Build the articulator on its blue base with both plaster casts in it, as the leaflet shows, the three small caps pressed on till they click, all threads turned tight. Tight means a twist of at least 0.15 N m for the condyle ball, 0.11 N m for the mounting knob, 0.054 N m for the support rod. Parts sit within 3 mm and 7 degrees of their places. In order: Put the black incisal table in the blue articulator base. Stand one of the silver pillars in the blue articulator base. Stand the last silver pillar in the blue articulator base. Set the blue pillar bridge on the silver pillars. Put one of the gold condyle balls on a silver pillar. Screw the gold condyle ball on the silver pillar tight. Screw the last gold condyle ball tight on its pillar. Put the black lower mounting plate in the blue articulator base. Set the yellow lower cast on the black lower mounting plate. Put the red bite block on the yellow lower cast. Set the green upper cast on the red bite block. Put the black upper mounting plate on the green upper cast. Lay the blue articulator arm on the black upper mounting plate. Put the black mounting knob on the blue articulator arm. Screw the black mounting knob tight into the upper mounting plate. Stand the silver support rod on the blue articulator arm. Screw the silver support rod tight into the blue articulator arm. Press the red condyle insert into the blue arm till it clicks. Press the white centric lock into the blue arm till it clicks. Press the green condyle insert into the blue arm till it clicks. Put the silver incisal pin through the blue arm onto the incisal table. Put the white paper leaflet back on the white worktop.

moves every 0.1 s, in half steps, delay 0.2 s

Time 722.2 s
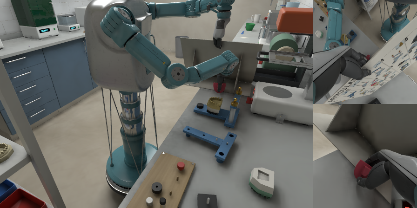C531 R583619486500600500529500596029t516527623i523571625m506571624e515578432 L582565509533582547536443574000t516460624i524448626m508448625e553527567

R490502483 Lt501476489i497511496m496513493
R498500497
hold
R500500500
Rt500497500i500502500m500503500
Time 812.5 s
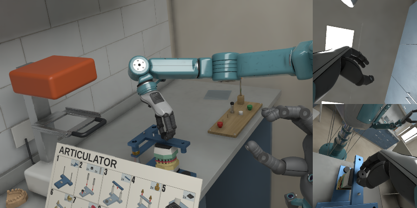C522 R495632509500600500548500412024t515526624i524565626m507566626e548590533 L534563369415447500448584487036t515479624i524428626m506428625e618652359

R500506500500550500500t501508498m500495498
R500504500500580500500i499496499
R501504502498594501500
R501504502498596501500
R501504502498596501500e579488559
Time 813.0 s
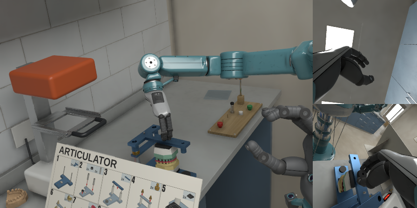C522 R495632509500600501497501400022t515528624i524565625m507565625e560593545 L534563369415447500448584487036t515479624i524428626m506428625e618652358

R500504500498596501500
R501504502498596501500
R501504502498594501500
R502504499498592501500
R502504499500590500500
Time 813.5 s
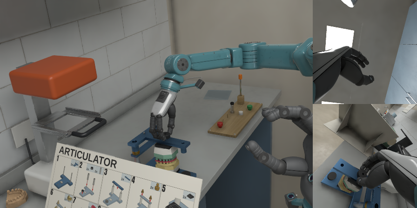C522 R495632509500600501421500439022t515528624i524565625m507566625e576589557 L534563369415447500448584487036t515479624i524428626m506428625e618652359

R500504500500592500500
R500504500500596500500
R500504500500598500500
R500502500501594502500
R500502500501564502500e457514471
